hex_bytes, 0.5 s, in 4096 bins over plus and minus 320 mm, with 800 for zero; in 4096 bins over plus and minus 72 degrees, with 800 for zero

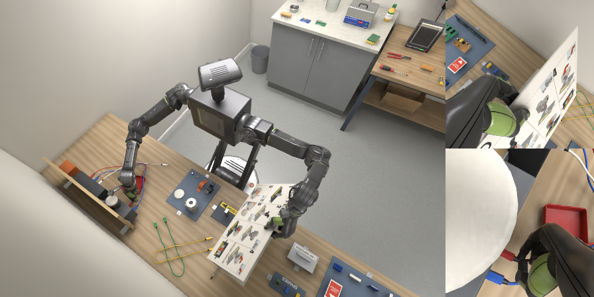R -559 1306 475, 29 83 -47, -70 52 49, 0, tips 14 43 104, 19 51 106, 7 43 66, -10 43 59, -22 40 53. L 119 960 242, -67 72 19, -30 -50 81, 0, tips 22 -46 121, 23 -59 124, 6 -52 122, -10 -43 56, -22 -42 51. Base. Camera 1364, -5 85 53, 100 5 0

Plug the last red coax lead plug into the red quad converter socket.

7E6809801800800800E3F7FF7D380C7FB83980A8007FE8187FE7FA8118047FA8157FF8027FE800800800FFF800800800800800800800800800800800800800800800800800800
